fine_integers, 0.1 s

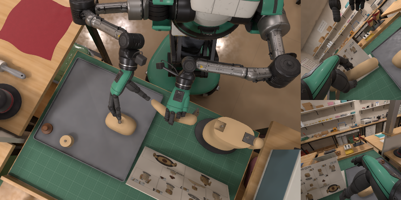R 499 -297 360, 60 43 -67, 57 -82 -1, 96, tips 15 -12 123, 21 106 124, 4 106 125, -13 107 122, -28 104 102. L 505 -150 222, 41 3 -91, -86 34 -38, 30, tips 15 -23 124, 24 -68 125, 6 -69 125, -10 -42 56, -22 -42 51. Base. Camera 642 -234 1187, -20 0 -98, -3 100 0
49938,-29665,35954,-25430,-7981,-11210,9600,1497,-1199,12308,2110,10570,12422,397,10623,12529,-1253,10672,12161,-2815,10438,10222,50505,-14991,22158,-15934,22560,-3123,3016,1471,-2325,12426,2375,-6778,12541,575,-6905,12515,-967,-4210,5604,-2181,-4159,5091,0,0,0

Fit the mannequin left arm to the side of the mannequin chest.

49930,-29692,35960,-25438,-7979,-11211,9600,1493,-1193,12310,2112,10562,12425,393,10616,12531,-1256,10666,12164,-2816,10434,10224,50525,-13879,23742,-13888,22432,-3323,1565,1893,-5703,11214,2149,-5038,12035,525,-5267,11895,-979,-4192,5609,-2129,-4119,5174,3,2,0
